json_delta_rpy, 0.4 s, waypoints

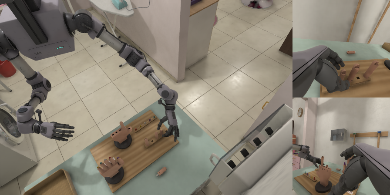R 436 -11 227, -2 79 -61, 67 46 58, 96, tips 15 -12 123, 26 105 124, 5 106 125, -16 106 122, -40 102 103. L 536 475 66, 25 -70 -67, -94 -34 0, 39, tips 15 -20 124, 23 -74 126, 5 -74 126, -19 -133 108, -44 -122 85. Base. Camera 1011 366 1082, -59 7 -80, 26 96 -11

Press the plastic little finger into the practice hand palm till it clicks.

{"right": {"position": {"x": -0.1, "y": 0.2, "z": -0.1}}, "left": {"position": {"x": -0.5, "y": 0.8, "z": 0.0}, "rotation": {"roll": 0.2, "pitch": 0.1, "yaw": 0.1}, "grip": 0.26, "thumb": {"thumb_x": 0.0, "thumb_y": -9.0, "thumb_z": 0.0}, "index": {"index_x": -1.0, "index_y": 12.0, "index_z": 0.0}, "middle": {"middle_x": 0.0, "middle_y": 13.0, "middle_z": 0.0}, "ring": {"ring_x": -0.2, "ring_y": 0.0, "ring_z": 0.4}, "little": {"little_x": -0.3, "little_y": -0.4, "little_z": -0.2}}}
